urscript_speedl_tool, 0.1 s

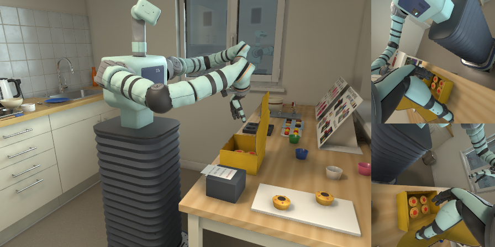R 201 269 945, 25 97 -8, -15 12 98, 70, tips 12 -2 105, 18 81 106, 3 80 105. L 267 211 1349, 25 97 -8, 68 -12 72, 81, tips 13 10 103, 18 -89 104, 3 -90 105. Base. Camera 515, -1 29 96, 100 2 0

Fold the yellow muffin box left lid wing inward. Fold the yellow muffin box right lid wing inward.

speedl(in_tool([0.000, -0.006, 0.003, 0.00, 0.00, 0.00]), a=5) # right
rq_move(32) # right
set_thumb([0.000, 0.000, 0.000]) # right
set_index([0.000, 0.000, 0.000]) # right
set_middle([0.000, 0.000, 0.000]) # right
speedl(in_tool([-0.005, -0.003, 0.001, 0.00, 0.00, 0.00]), a=5) # left
rq_move(0) # left
set_thumb([0.000, 0.000, 0.000]) # left
set_index([0.000, 0.000, 0.000]) # left
set_middle([0.000, 0.000, 0.000]) # left
set_base([0.047, 0.100, -0.30])
